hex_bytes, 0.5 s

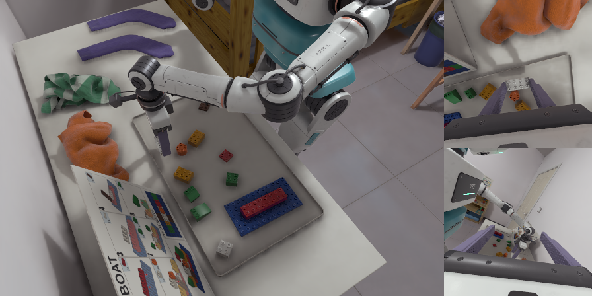R -134 418 910, 28 7 -96, -88 -38 -29, 128. L -170 758 552, 0 100 0, -40 0 92, 63. Base. Camera 814, 0 82 57, 100 0 0

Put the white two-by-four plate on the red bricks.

8008008008008008000005C34D57687F9814C76964800800800
